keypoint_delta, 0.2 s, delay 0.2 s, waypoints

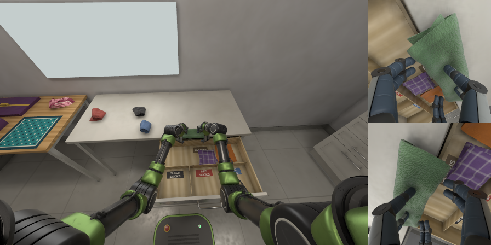R 127 785 553, -17 97 17, 48 23 -85, 56, tips 0 -37 145, 12 36 147, -12 36 147. L -1 784 544, 16 97 18, 46 -23 86, 56, tips 0 37 145, 12 -36 146, -12 -36 146. Base. Head -3 49. Camera 1606, 0 75 66, 100 0 0

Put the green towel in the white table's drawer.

R505506489491488522497504506t500495500i500505500m500505500 L494506489511488521505504507t500505500i500495500m500495500 B500500500 E499501
